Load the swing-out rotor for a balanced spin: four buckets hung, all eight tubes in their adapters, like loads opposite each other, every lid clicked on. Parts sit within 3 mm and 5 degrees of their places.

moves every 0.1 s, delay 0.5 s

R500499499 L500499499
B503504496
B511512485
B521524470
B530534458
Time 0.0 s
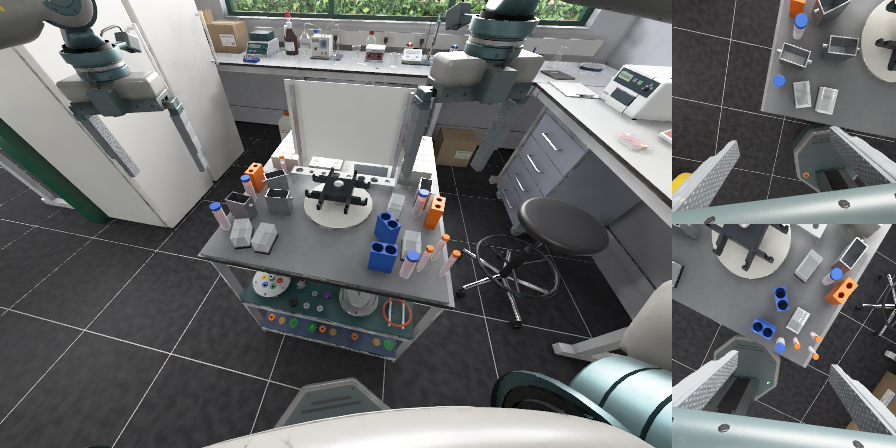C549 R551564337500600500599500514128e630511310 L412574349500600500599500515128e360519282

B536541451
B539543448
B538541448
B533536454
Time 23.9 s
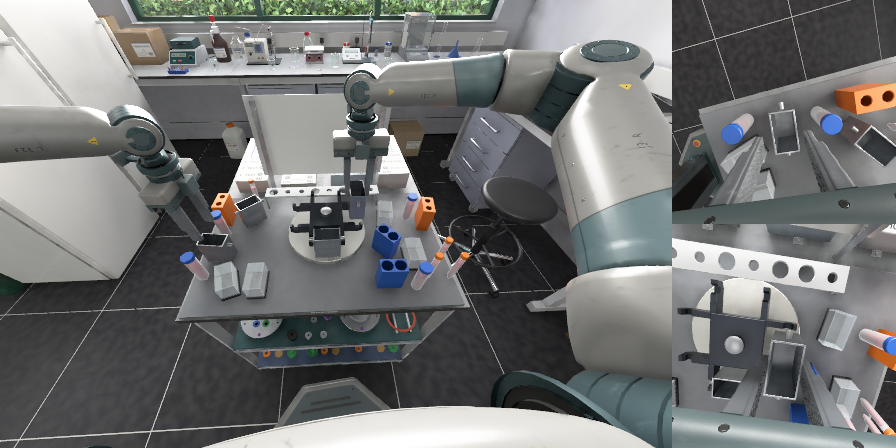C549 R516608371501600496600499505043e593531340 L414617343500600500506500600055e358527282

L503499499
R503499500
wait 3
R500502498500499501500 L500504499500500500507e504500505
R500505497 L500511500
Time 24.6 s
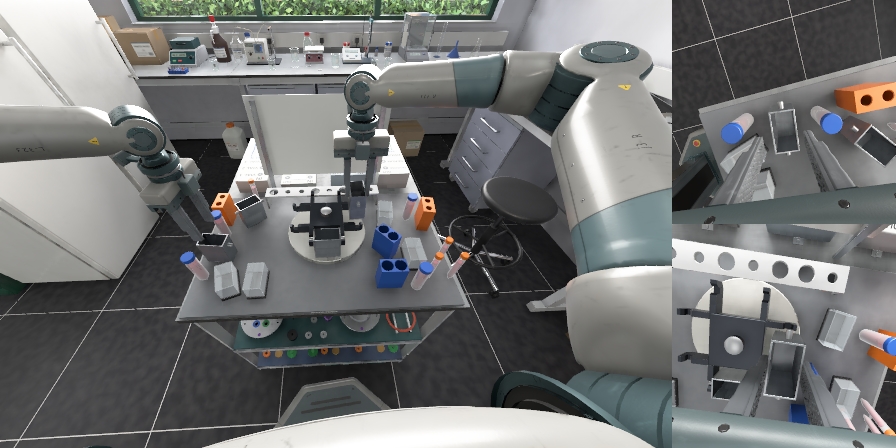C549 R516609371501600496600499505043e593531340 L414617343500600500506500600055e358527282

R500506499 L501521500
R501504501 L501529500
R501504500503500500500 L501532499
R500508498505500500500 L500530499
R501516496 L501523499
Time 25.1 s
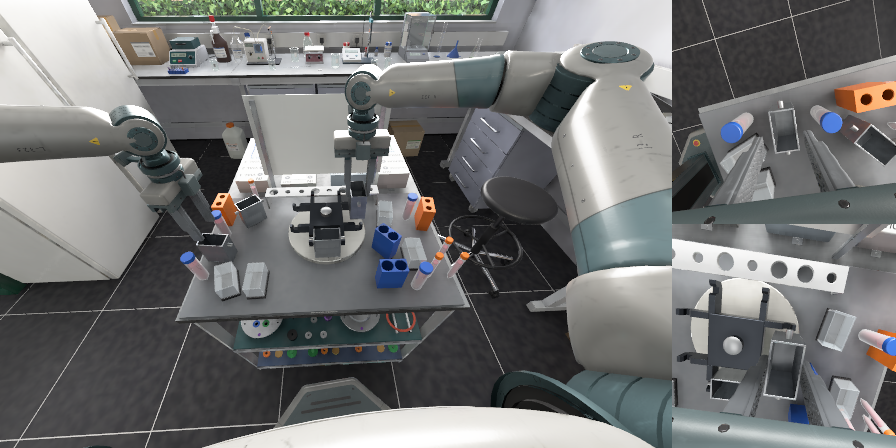C549 R516609371501600496600499505043e594531340 L414617343500600500506500600057e358527283

R501525496e501512502 L501516498
R501531497e497516504 L501508499
R501533498e497517504
R500528498
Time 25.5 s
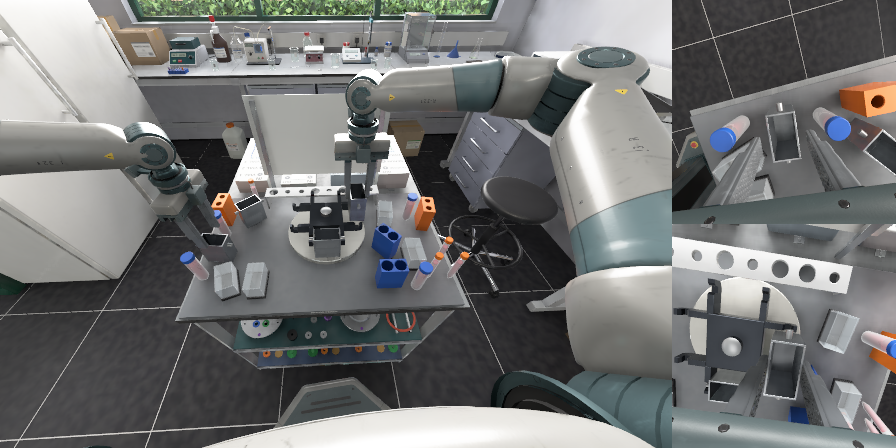C549 R516611371500600495600500506043e594533340 L414624344500600500506500600062e358531285

R500522498
R500515498
R501509499
R501504499
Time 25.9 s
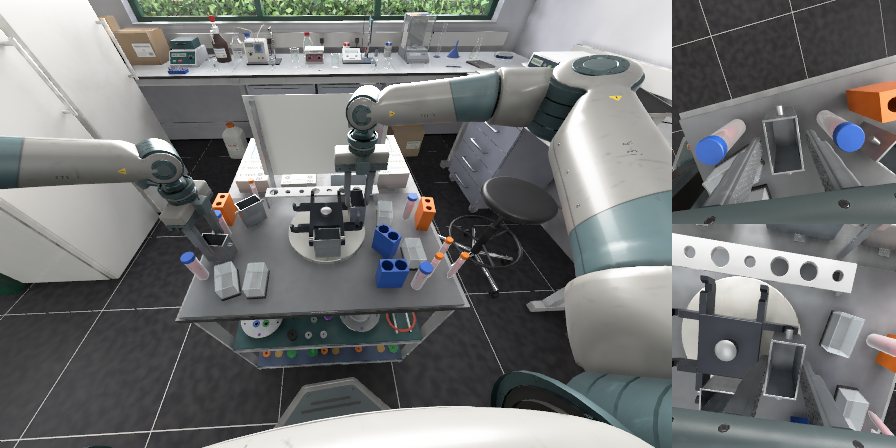C549 R516619371500600500600500506043e595536341 L414633344500600500506500600062e359534286

hold
hold
hold
hold
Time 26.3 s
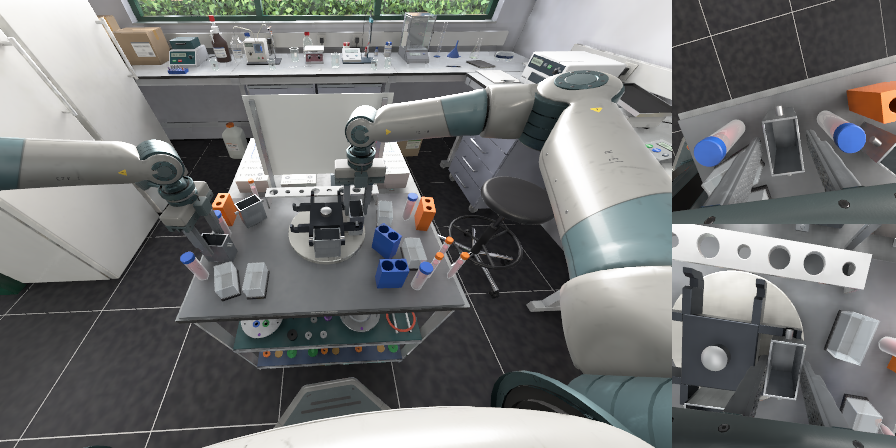C549 R516627370500600499600500506043e594540341 L414633344500600500506500600062e359534286

R500500499500500500512 L501499499500500501460
L501499499500500501460
L501499499500501500460
L501499499500500500490
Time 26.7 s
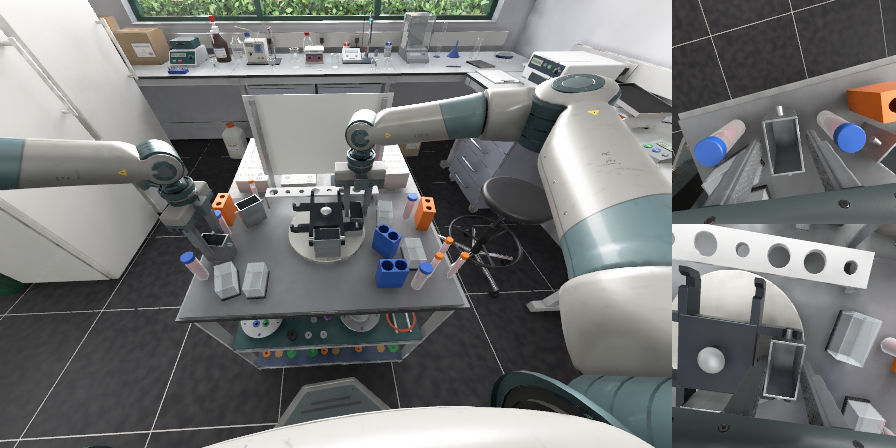C549 R516629370500600500600500506043e594541342 L414633344500600500506500600062e359534286

R501496499 L500496499500500500490
R501489499 L501489499500500500490
R502478499500498500500 L501476499e503486499
R503466497500495500500 L501462499
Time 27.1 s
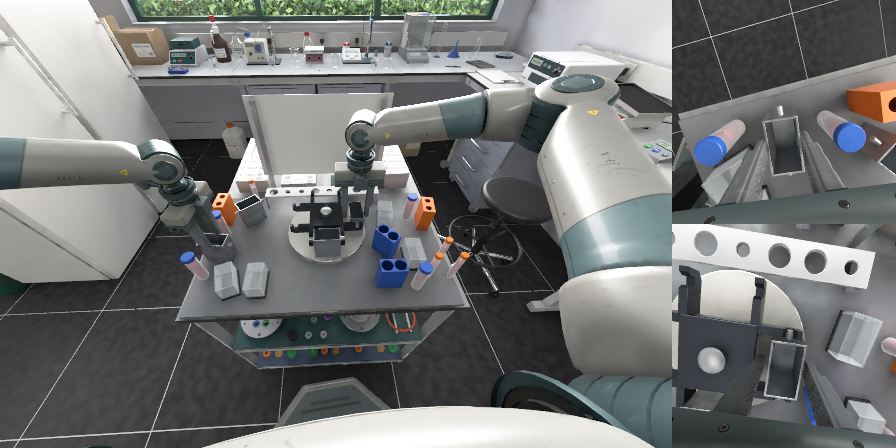C549 R516629370500600500600500506055e594541342 L414633344500600500506500600043e359534287

R507460493500489500500 L501448499
R513461487500484500500 L501438498
R521470480500479500500 L503433500
R527482474500477500500 L508432503e510469497
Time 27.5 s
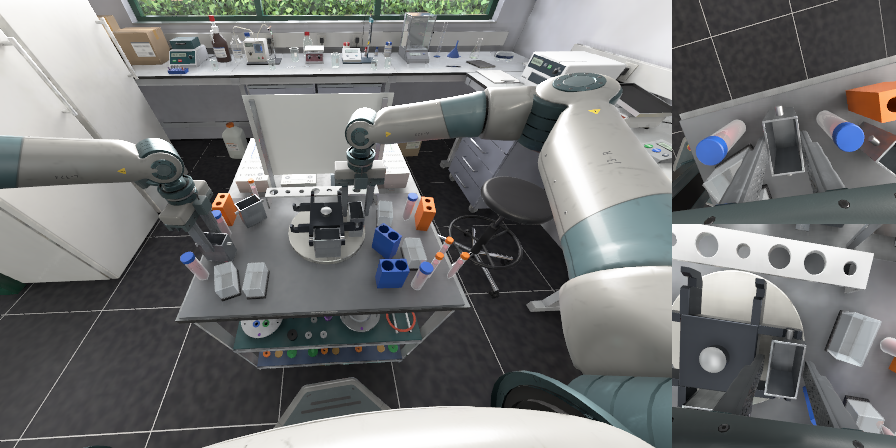C549 R516627370500600500600500506055e594541341 L414631344500600500506500600043e359534286

R532493471500476500500e532498485 L520440511499499500500
R533502470500476500500e534502484 L535452520
R533508470499476500500e533506484 L548469528500498500500
R531512471499476500500e530509485 L556484533500498500500
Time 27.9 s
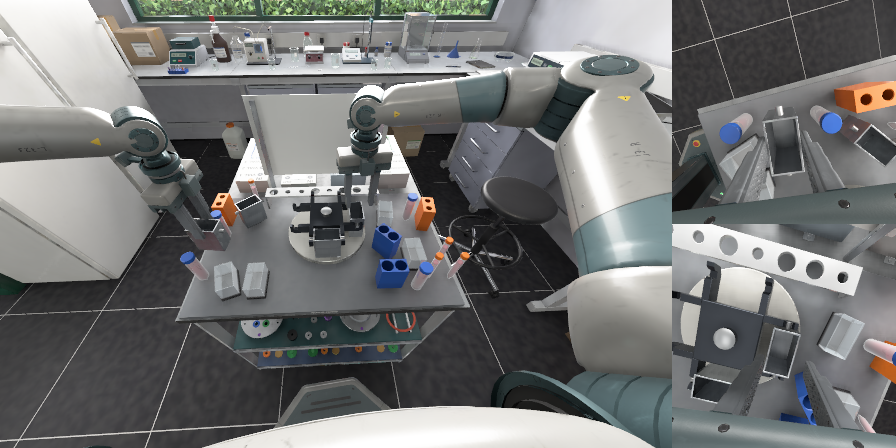C549 R518616369500600500599500516055e597535339 L414617344500600500506500600043e359526283

R527515475499479500500 L559494535501497499500
R520516480500484500500 L560500535
R513516485500490500500 L560503534501498499500
R506514491 L560504534501498499500
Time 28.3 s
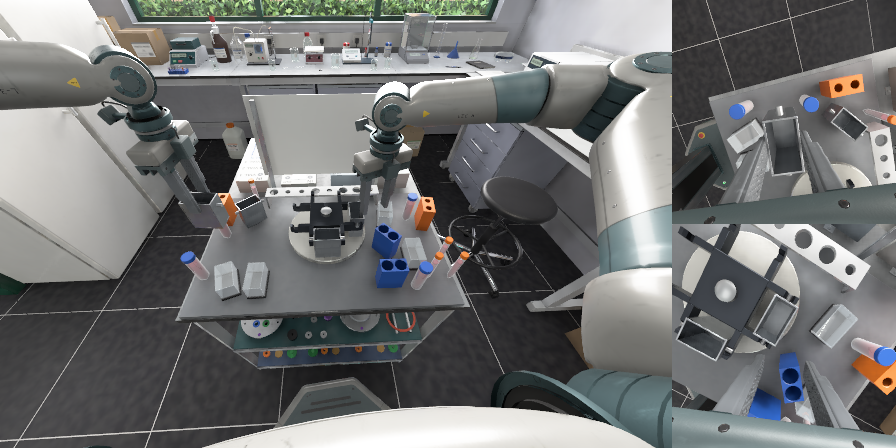C549 R529613359500600501589500546055e608533335 L421595348500600499505501600043e363516284

R502511496 L559505535501497499500e557507538
L559505535501497498500e559508535
L559505535
L559504535501498499500
